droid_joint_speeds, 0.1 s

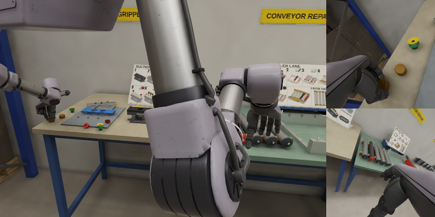R joints -15 22 125 14 -71 13, 400 -340 167, 0 0 -100, 100 0 0, 96, tips 15 -12 123, 26 105 124, 5 106 125, -16 106 122, -40 102 103. L joints -27 42 82 2 -61 107, 230 653 20, 0 0 -100, 1 -100 0, 27, tips 15 -24 124, 22 -66 125, 5 -65 126, -11 -40 66, -27 -37 60. Torso joints 633. Base. Camera -201 -436 444, 76 56 -33, 60 -80 2

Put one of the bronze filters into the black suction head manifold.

[0.00, 0.00, 0.00, 0.00, 0.00, 0.00, 0.00, 0.000, 0.000, 0.000, 0.000, 0.000, 0.000, 0.000, 0.000, 0.000, 0.000, 0.000, 0.000, 0.000, 0.000, 0.000, 0.00, 0.00, 0.00, 0.00, 0.00, 0.00, 0.90, 0.000, -0.074, -0.021, -0.010, 0.032, -0.003, 0.000, 0.025, -0.011, 0.000, 0.000, -0.010, 0.000, 0.000, 0.000, 0.000, 0.000, 0.000, 0.00]
